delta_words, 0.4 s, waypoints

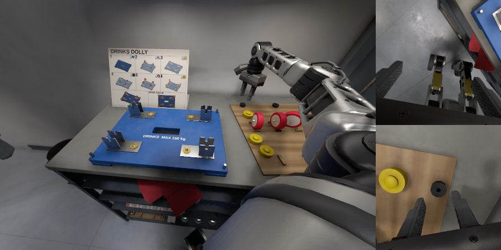R 303 325 591, 0 100 0, -41 0 91, 42. L -327 151 80, 0 100 0, 83 0 56, 110. Base. Head -34 42. Camera 1260, 0 67 74, 100 0 0

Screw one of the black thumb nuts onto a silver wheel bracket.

R down 47 ccw 1 L right 0 B500500500
